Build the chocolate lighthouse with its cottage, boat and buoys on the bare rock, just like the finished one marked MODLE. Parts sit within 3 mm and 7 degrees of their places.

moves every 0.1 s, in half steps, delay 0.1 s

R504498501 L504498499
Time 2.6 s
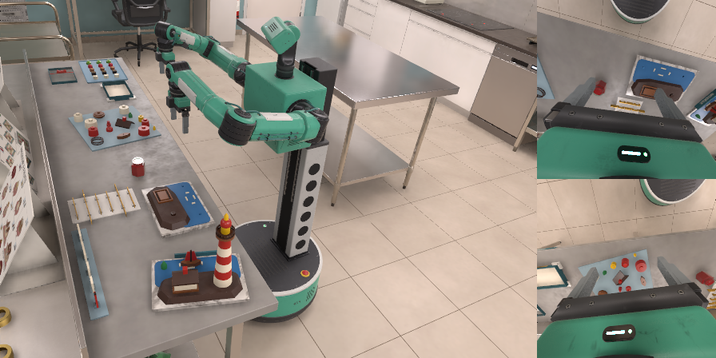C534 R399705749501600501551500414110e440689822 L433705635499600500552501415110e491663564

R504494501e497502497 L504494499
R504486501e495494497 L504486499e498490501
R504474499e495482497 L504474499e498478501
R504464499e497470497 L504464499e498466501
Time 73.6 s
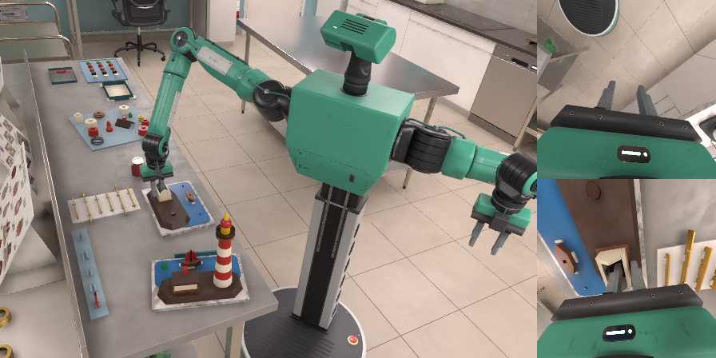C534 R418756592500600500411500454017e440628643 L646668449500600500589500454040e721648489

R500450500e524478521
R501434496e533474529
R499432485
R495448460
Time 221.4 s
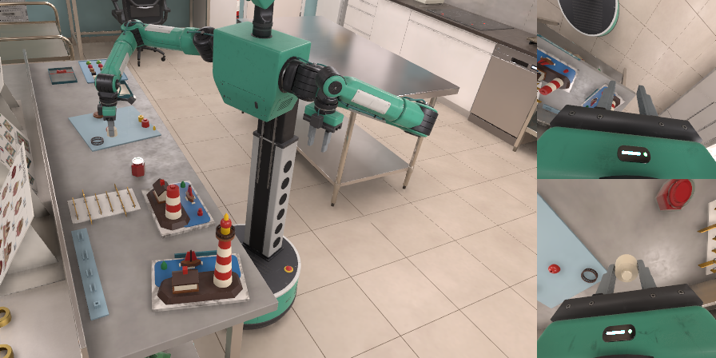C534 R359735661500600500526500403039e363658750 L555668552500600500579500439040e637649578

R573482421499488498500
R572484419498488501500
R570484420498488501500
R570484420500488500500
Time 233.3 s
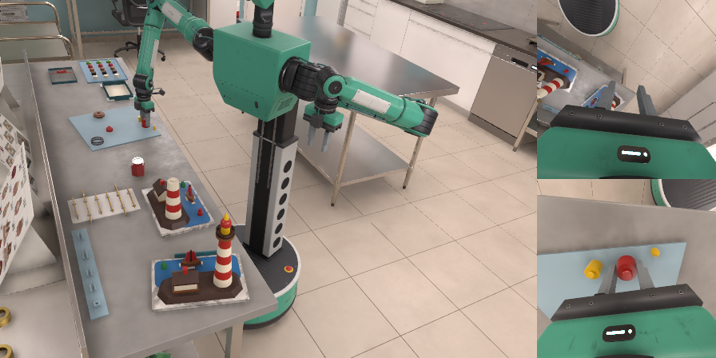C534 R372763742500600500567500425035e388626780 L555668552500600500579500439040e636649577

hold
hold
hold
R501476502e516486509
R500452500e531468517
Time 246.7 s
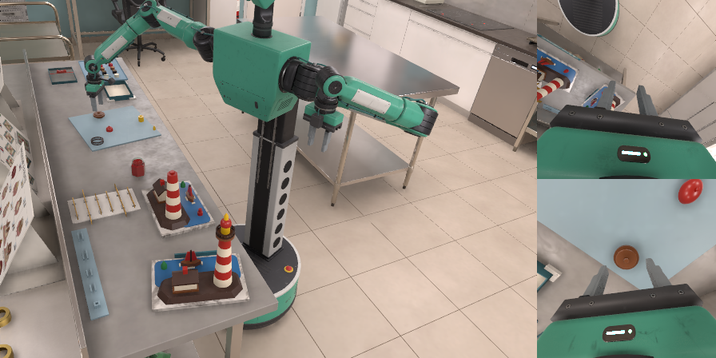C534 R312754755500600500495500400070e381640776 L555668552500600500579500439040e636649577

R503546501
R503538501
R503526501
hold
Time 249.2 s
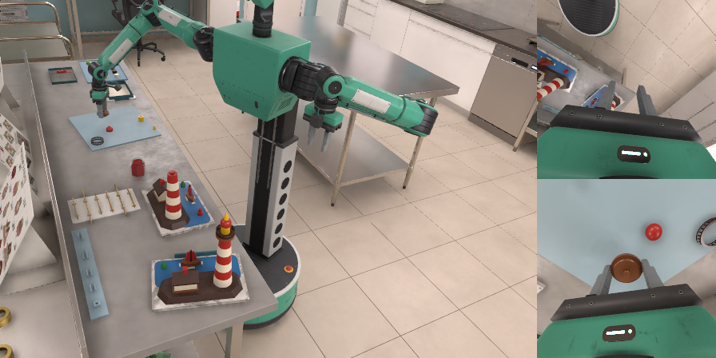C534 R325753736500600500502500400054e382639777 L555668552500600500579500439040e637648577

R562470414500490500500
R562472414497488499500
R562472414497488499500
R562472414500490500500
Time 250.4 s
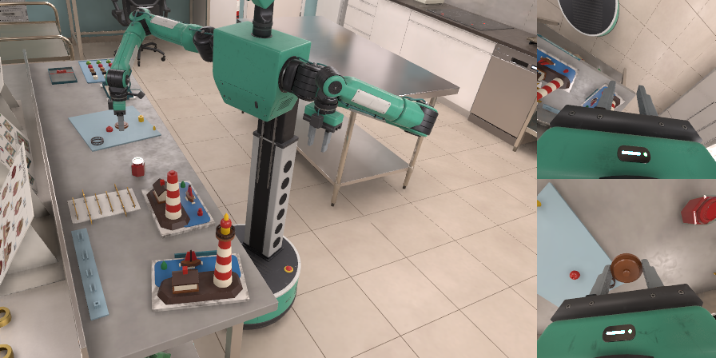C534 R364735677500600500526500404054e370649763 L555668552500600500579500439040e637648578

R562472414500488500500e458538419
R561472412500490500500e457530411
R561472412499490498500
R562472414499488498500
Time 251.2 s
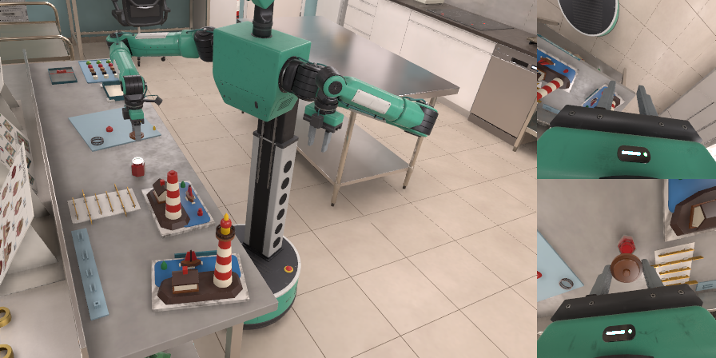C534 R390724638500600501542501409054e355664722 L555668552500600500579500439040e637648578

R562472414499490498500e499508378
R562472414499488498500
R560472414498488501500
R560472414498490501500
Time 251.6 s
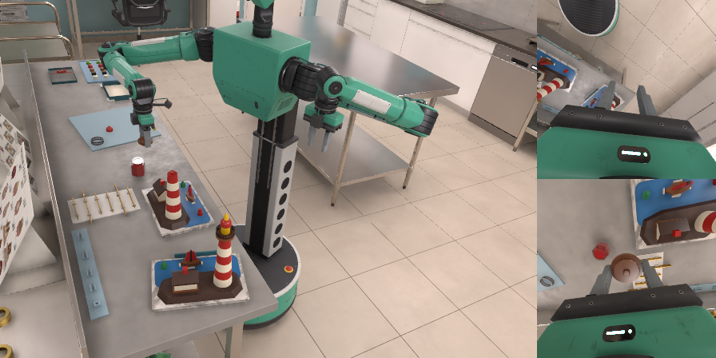C534 R403718618500600501549500413054e355666696 L555669552500600500579500439040e637648578

R561472416498490501500
R561472416500488500500
R561472416500488500500
R560472414497490499500
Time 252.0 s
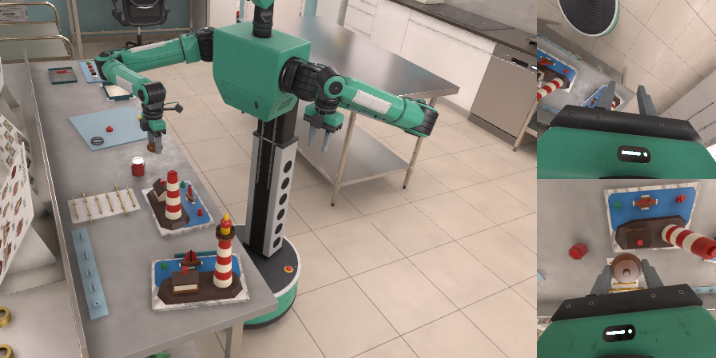C534 R416712598500600501557501418054e361666671 L555669552500600500579500439040e637648578

R559474417497490499500
R557478420498490501500
R554484423498490501500
R546490436498492501500
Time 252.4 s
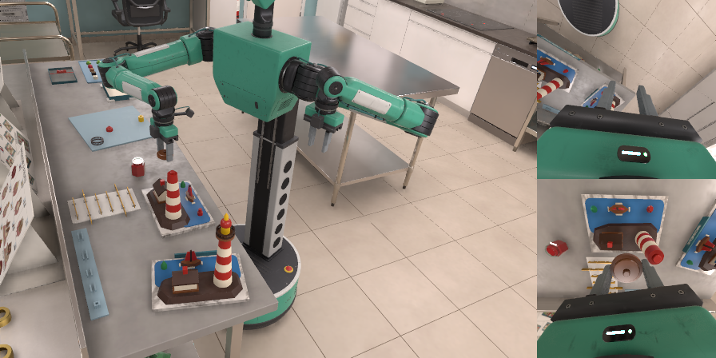C534 R429707579500600500563500422054e371663650 L555669552500600500579500439040e637648578

R532498456497494499500
R516508478497496499500
R504518494
R501514502
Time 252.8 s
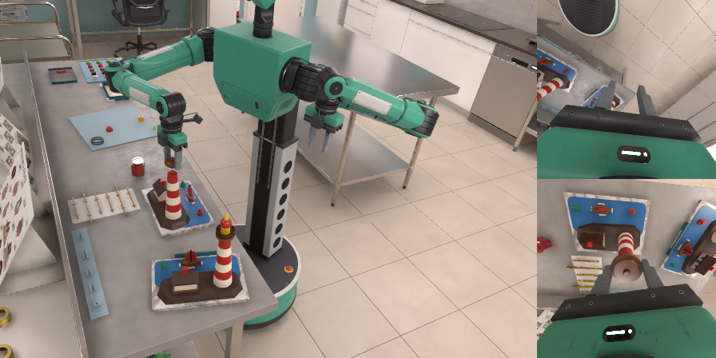C534 R437707568500600500567500425054e379662640 L555669552500600500579500439040e637648578

hold
hold
hold
hold
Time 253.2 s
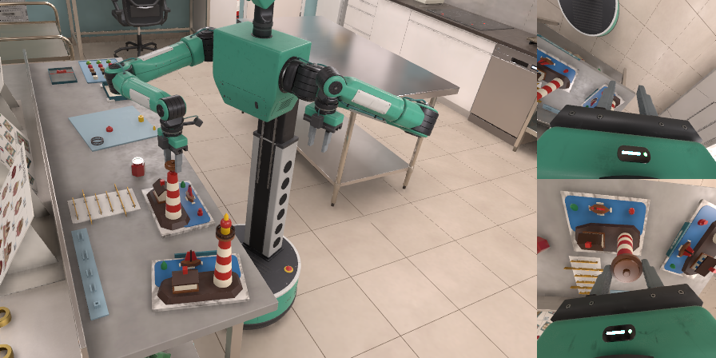C534 R437709567500600499567500425054e380663640 L555669552500600500579500439040e637648578

R497498505
R496498506
hold
hold
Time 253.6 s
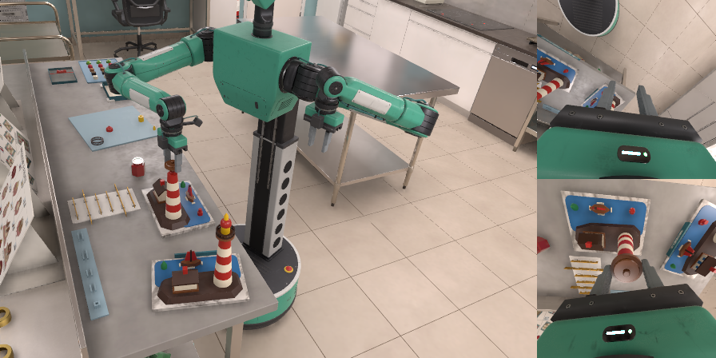C534 R436709568500600500567500425054e379663640 L555669552500600500579500439040e637648578

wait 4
R497506505
R496514506503500501500
R497518505
R499516504500500500500
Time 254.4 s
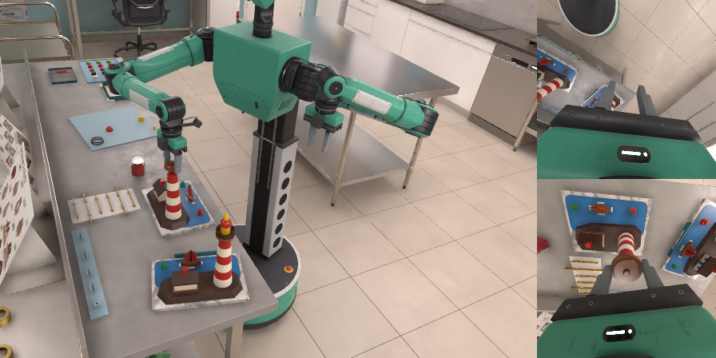C534 R436711568500600500567501425054e379664640 L555669552500600500579500439040e637648578

R501514504
R499512504
R499508503
hold
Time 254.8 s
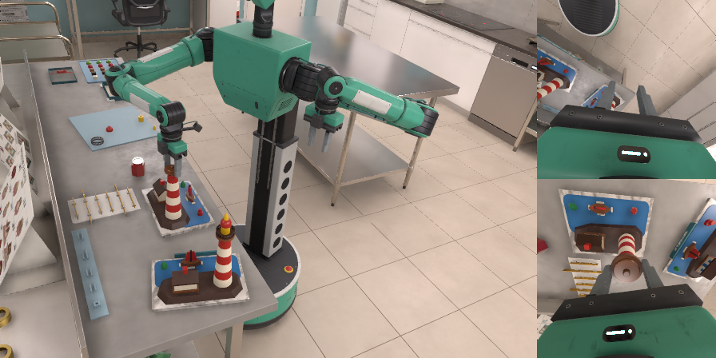C534 R436715568500600501567501425054e379666640 L555669552500600500579500439040e637648578

hold
hold
R499502503500500500512
hold
hold
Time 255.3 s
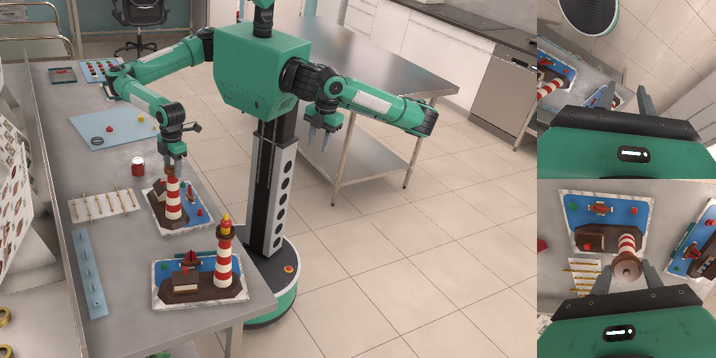C534 R436715568500600501566501425065e380666640 L555669552500600500579500439040e637648578

hold
hold
hold
R501474504
R497452505
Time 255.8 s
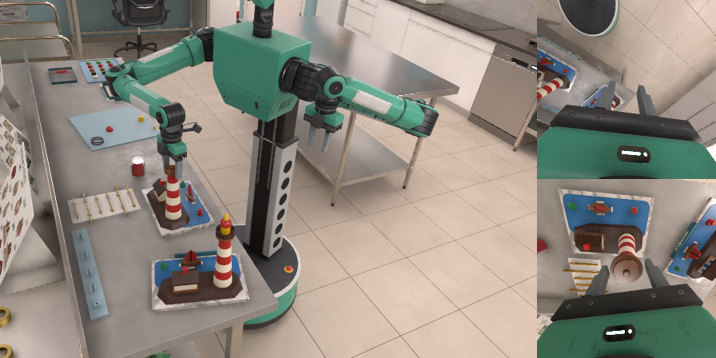C534 R436715568500600501566501425066e380666640 L555669552500600500579500439040e637648578

R489444516
R477450531
R458470552
R441494568500502500500
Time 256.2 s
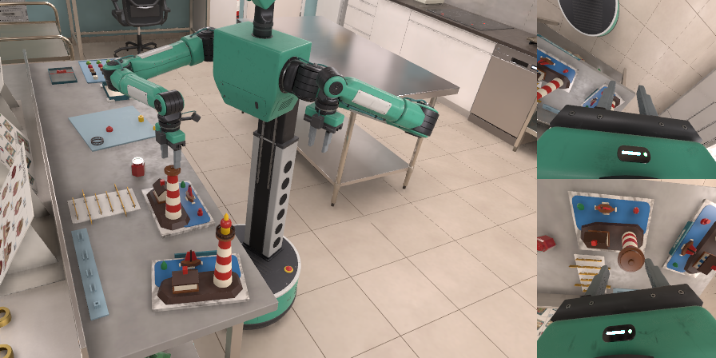C534 R433705571500600501567501425066e376661642 L555669552499600500579500439040e637648578

R430512580
R429522583500502500500
R431528582500502500500
R431530584
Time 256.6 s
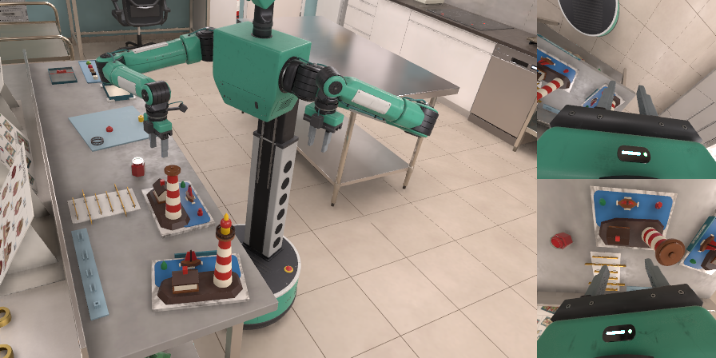C534 R420706587500600500566500425066e365662660 L555668552500600500579500439040e637648578

R429530585500502500500
R431530582
R431530582
R431530582502502499500
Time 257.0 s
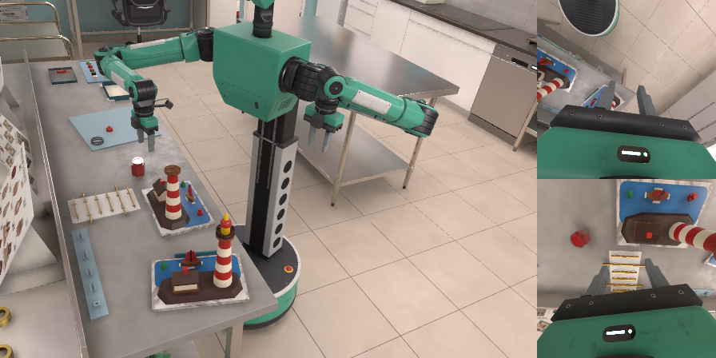C534 R404713605500600500565500424066e356664684 L555669552499600500579500439040e637648578

R429530583
R431530582500502500500
R431530584
R431530582501502502500
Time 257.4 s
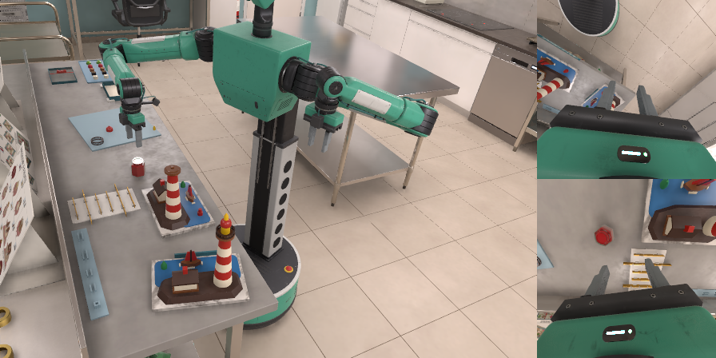C534 R389720623500600500564500423066e354664708 L555669552499600500579500439040e637648578

R431530582
R431530582500502500503
R431530582500502500500
R429530583
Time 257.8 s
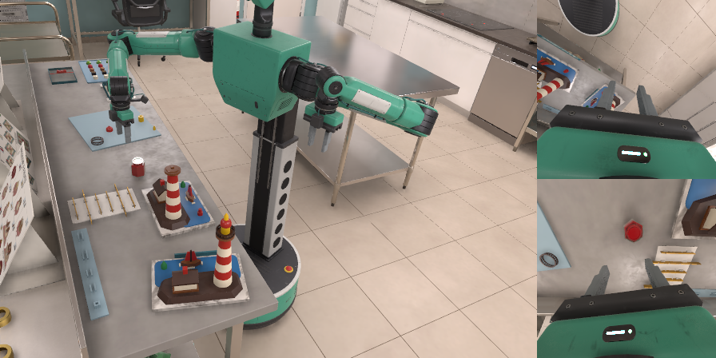C534 R374727641500600500563500422068e357661731 L555668552500600500579500439040e637648578

R433530582
R431530582500502500500
R431530582
R431532582501502502500
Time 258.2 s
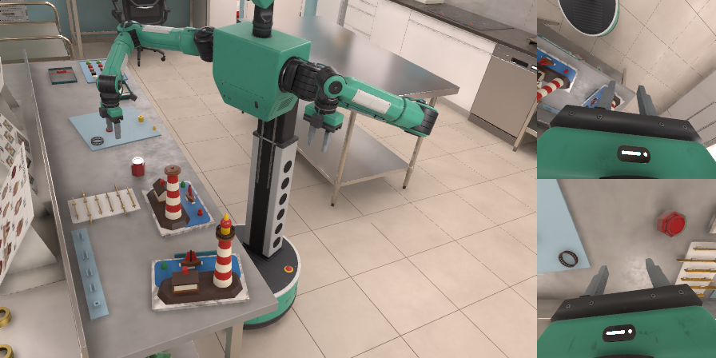C534 R359734659500600500562500422069e362656748 L555668552500600500579500439040e637648578

R431532582501502502500
R433530582500502500500
R433530582500502500500
R434530579
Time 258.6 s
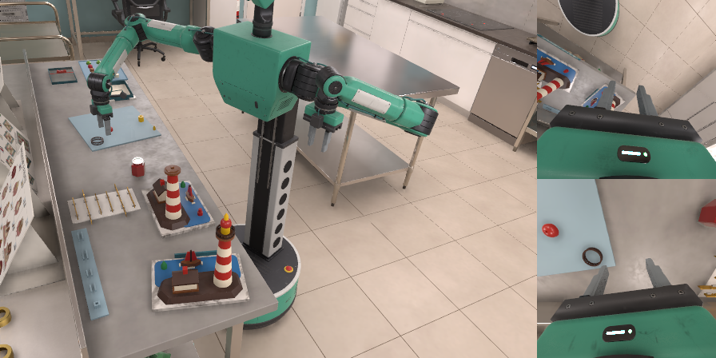C534 R343741677500600500561500421069e368651759 L555668552500600500579500439040e637648578

R438528572501502502500
R448526560
R470528537500502500500
R491526516
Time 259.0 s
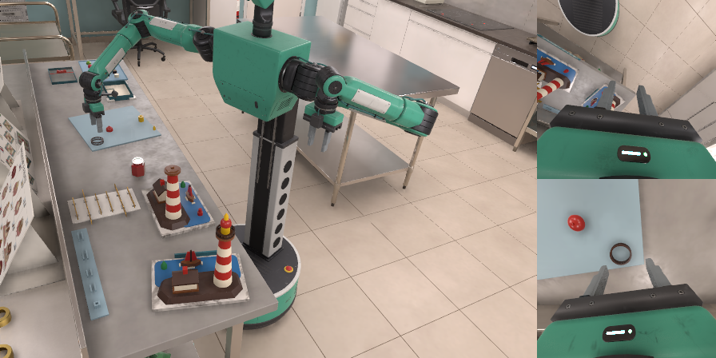C534 R330747693500600500560500420069e370649763 L555668552500600500579500439040e637648578

R501516504
hold
hold
hold
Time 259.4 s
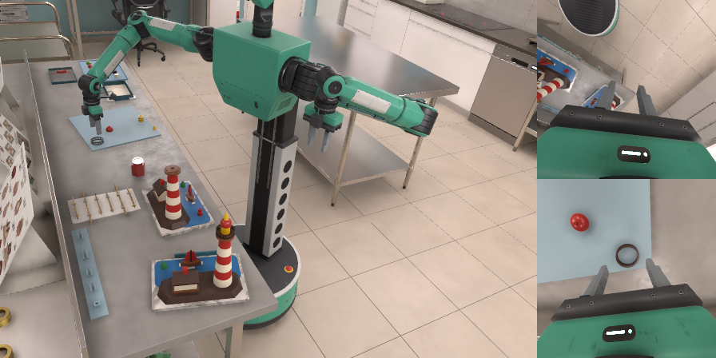C534 R329751695500600500560500420069e370650763 L555668552500600500579500439040e637648578

hold
R500498500
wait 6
R504498501
hold
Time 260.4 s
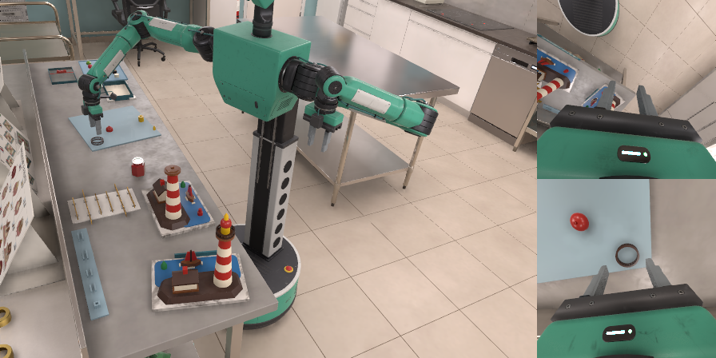C534 R328751695500600500560500420069e370650763 L555668552500600500579500439040e637648578

hold
hold
R504520499
R505540496
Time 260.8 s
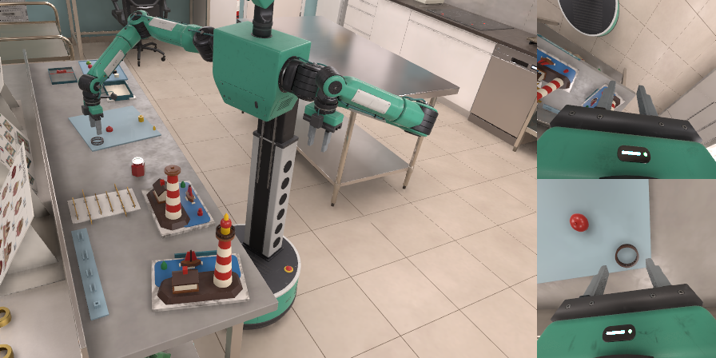C534 R329752695500600500560500420069e370650763 L555668552500600500579500439040e637648578

R503550497
R502550499
R503540501
R503528503
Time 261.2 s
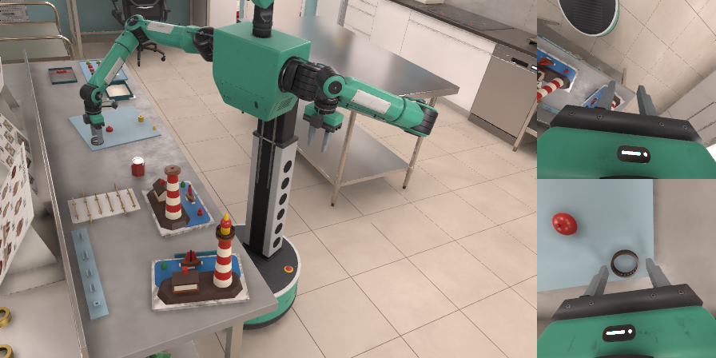C534 R329763694500600500560500420069e368654759 L555668552500600500579500439040e637648578

R503512501
hold
hold
R500498500500500500460
R500498500500500500460
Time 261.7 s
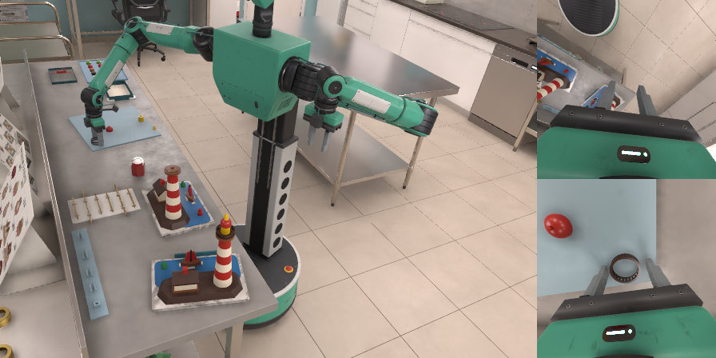C534 R329765694500600500560500420069e367656758 L555668552500600500579500439040e637648578

R501498502500500500460
R503498501500500500490
R503498501500500500490
R503498501500500500490
hold
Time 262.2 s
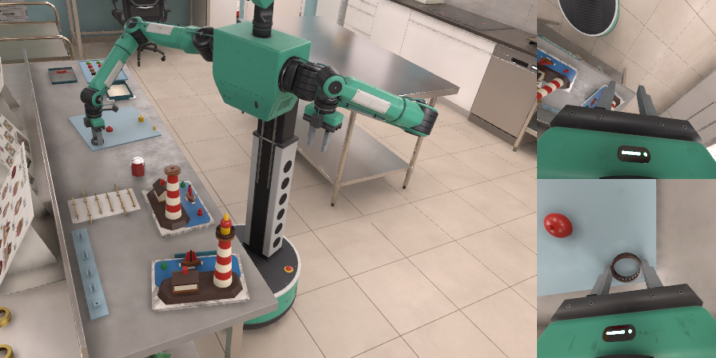C534 R329765694500600501560500420053e367656758 L555668552500600500579500439040e637648578

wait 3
R502476499
R505454496
R517444482
R535440465500498500500
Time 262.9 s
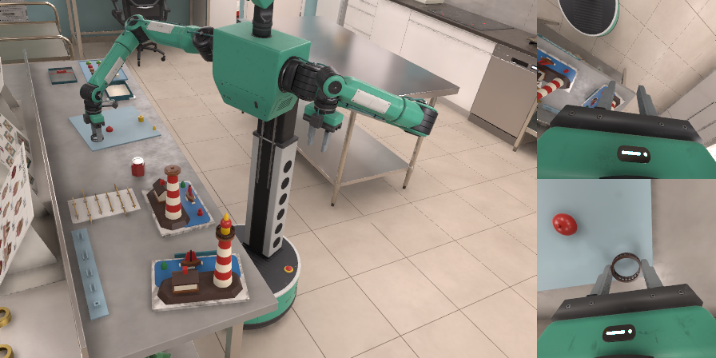C534 R330759693500600500560500420053e368654759 L555668552500600500579500439040e637648578

R546436449
R554436440500498500500
R558442434
R561450431e483506476
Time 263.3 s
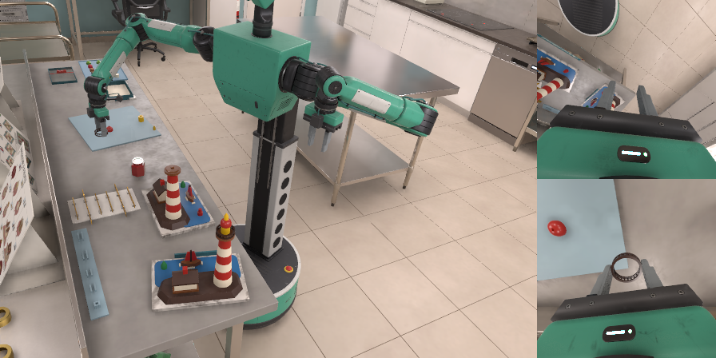C534 R340746681499600501561501421053e368652760 L555668552500600500579500439040e637648578

R565458430500498500500e480508467
R566462427
R568466426
R567466425
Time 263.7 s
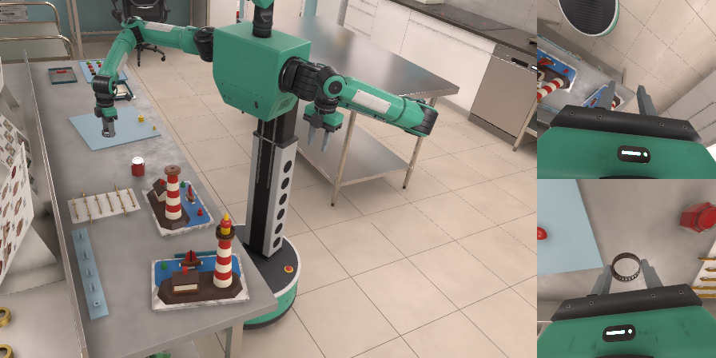C534 R354737665499600501562501421053e364654753 L555668552500600500579500439040e637648578

R567466425499498498500
R567466425
R568466426498498501500
R568466426e478516417
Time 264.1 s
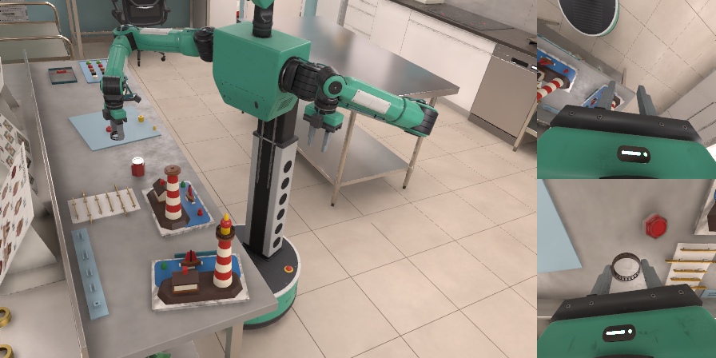C534 R368730648500600500562500422053e359659740 L555668552500600500579500439040e637648578

R567466425500498500500e479512406
R568466426
R568468426
R568466426499498498500
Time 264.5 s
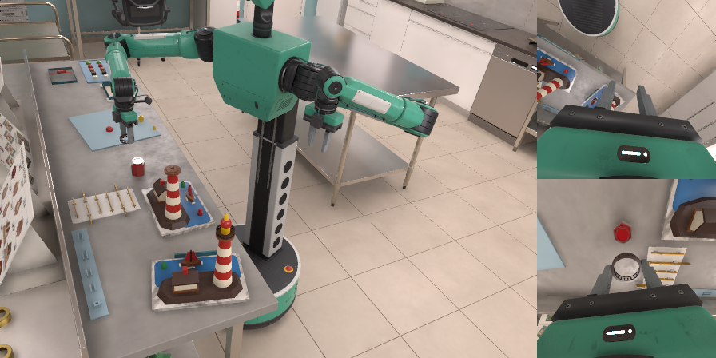C534 R383723630499600500563501422053e355663720 L555669552500600500579500439040e637648578

R566466427
R566466427498498501500
R568468426498498501500
R568466426
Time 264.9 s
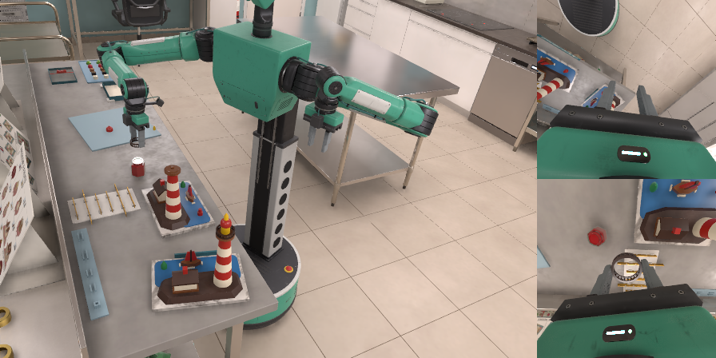C534 R397716613499600500564501423053e354665698 L555669552500600500579500439040e637648578

R566466427500498500500
R566466427
R566468427
R566468427497498499500
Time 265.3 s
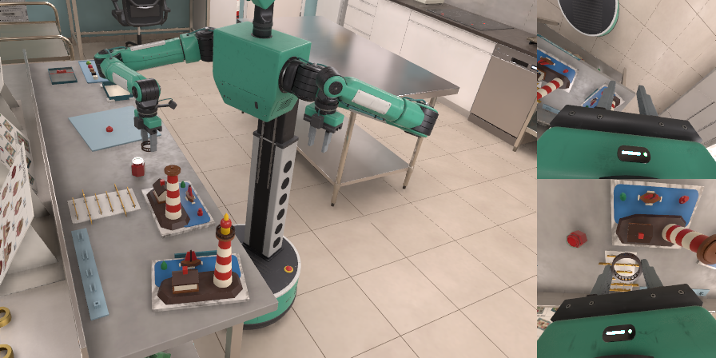C534 R412709596499600501565501424053e359664674 L555669552500600500579500439040e637649578

R568470426
R566474425500498500500
R564484428500498500500
R562494433
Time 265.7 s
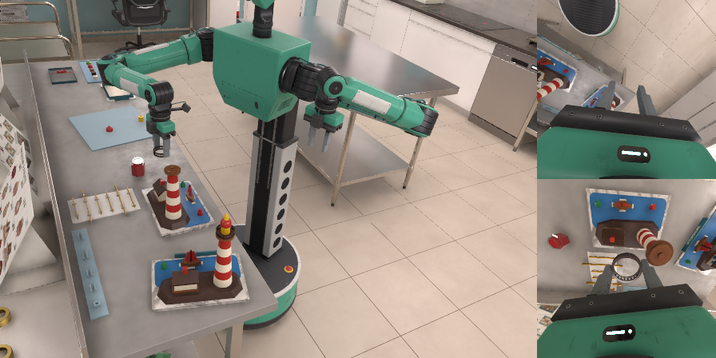C534 R426703579500600501566501425053e369662653 L555669552500600500579500439040e637649578

R548500448
R534504463498498501500
R518514484
R506522498
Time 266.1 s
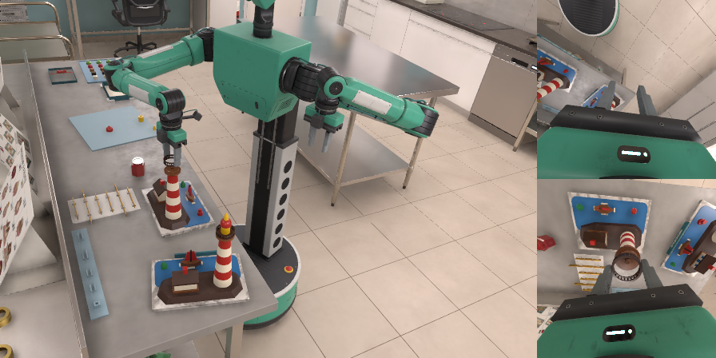C534 R436704568499600501567501426053e379661640 L555669552500600500579500439040e637648578

R499516503
hold
hold
hold
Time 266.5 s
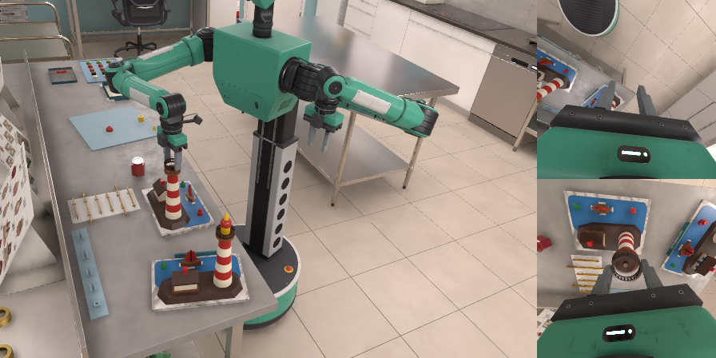C534 R436707568499600500567501426053e380662639 L555669552500600500579500439040e637648578

hold
hold
R497496505
hold
R497498505
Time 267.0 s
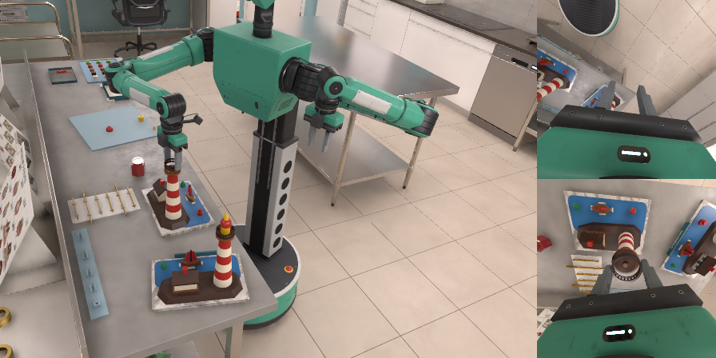C534 R436707568499600500567501426053e379662639 L555669552500600500579500439040e637648578

hold
hold
hold
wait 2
R501508504499500498500
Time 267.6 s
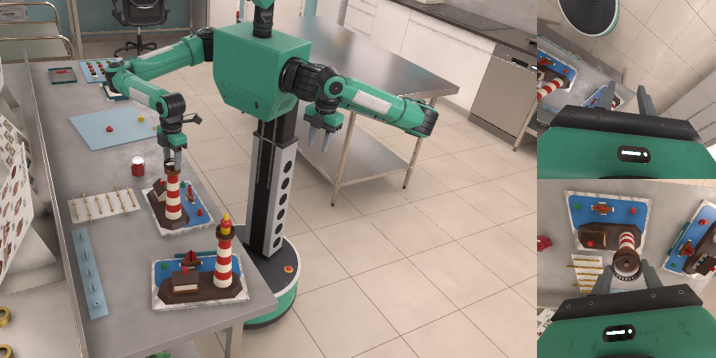C534 R436707568499600500567501426053e379662640 L555669552500600500579500439040e637648578

R501518504
R501520504
R501516502
R501508502
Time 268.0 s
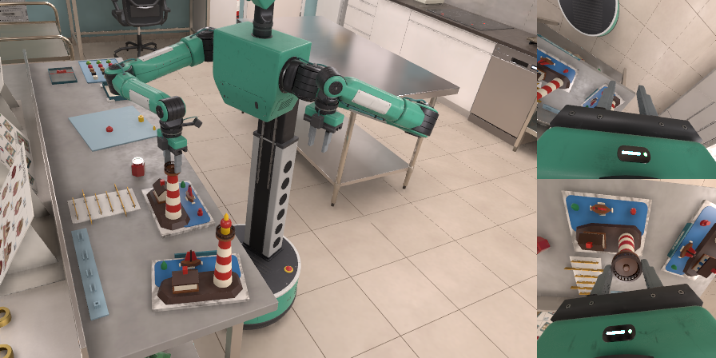C534 R436711568500600500567500426053e379664640 L555669552500600500579500439040e637648578

R499504504
hold
hold
R499504503500500500513
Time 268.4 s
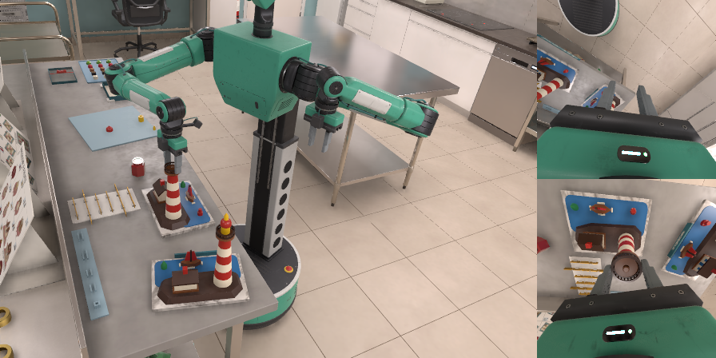C534 R436711568500600500567500426053e379664640 L555669552499600500579500439040e637648578

hold
hold
R501498504
hold
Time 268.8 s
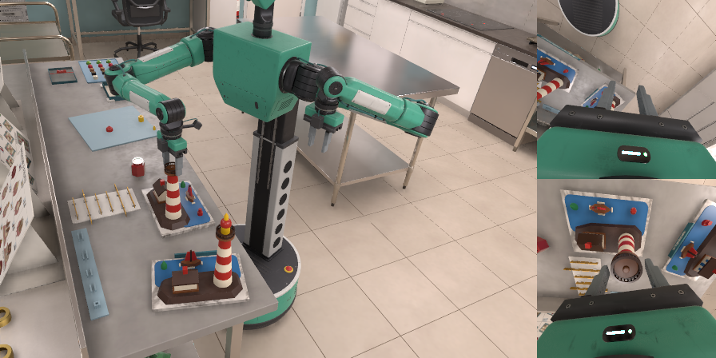C534 R436712568500600500567500426066e379665640 L555669552500600500579500439040e637649578

hold
hold
hold
R499476503
R496456506
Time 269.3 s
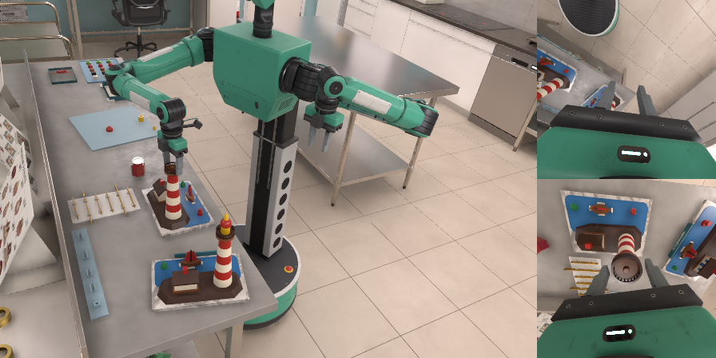C534 R436712568500600500567500426066e379665640 L555669552500600500579500439040e637648578

R485456518
R470470531500502500497
R453482548
R438496565500504500496
